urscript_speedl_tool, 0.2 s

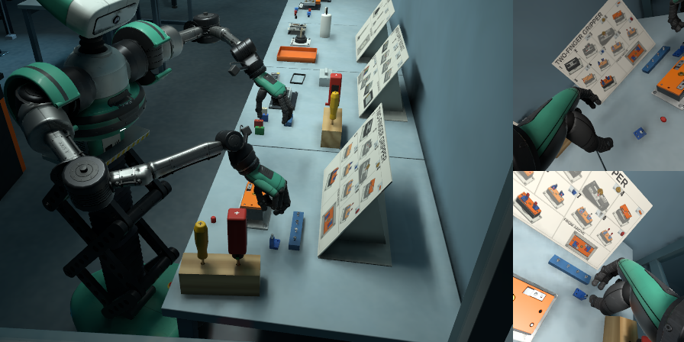R 40 759 972, -1 100 0, 98 1 -21, 16, tips 15 30 124, 24 61 125, 6 62 125, -10 40 66, -21 39 60. L 53 684 1338, 1 100 -1, -90 2 43, 70, tips 15 -4 124, 24 -90 125, 6 -89 125, -10 -40 66, -21 -39 59. Base. Camera 883, 0 55 83, 100 0 0

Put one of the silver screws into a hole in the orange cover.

speedl(in_tool([0.021, 0.180, 0.126, 0.03, 0.00, -0.17]), a=5) # right
rq_move(222) # right
set_thumb([0.000, 0.000, 0.000]) # right
set_index([0.000, 0.000, 0.000]) # right
set_middle([0.000, 0.000, 0.000]) # right
set_ring([0.000, 0.000, 0.000]) # right
set_little([0.000, 0.000, 0.000]) # right
speedl(in_tool([-0.043, 0.009, -0.017, -0.01, -0.01, 0.04]), a=5) # left
rq_move(68) # left
set_thumb([0.000, 0.000, 0.000]) # left
set_index([0.000, 0.000, 0.000]) # left
set_middle([0.000, 0.000, 0.000]) # left
set_ring([0.000, 0.000, 0.000]) # left
set_little([0.000, 0.000, 0.000]) # left
set_base([0.000, 0.000, 0.00])
